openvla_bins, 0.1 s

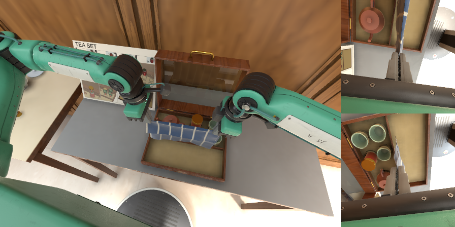R 154 57 526, -14 49 86, -22 83 -51, 3. L -78 19 554, 17 56 81, -22 82 -52, 2. Base. Camera 1507, -2 -52 -85

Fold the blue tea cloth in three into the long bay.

133 130 131 128 128 128 14 133 131 132 128 128 128 0 128 128 128
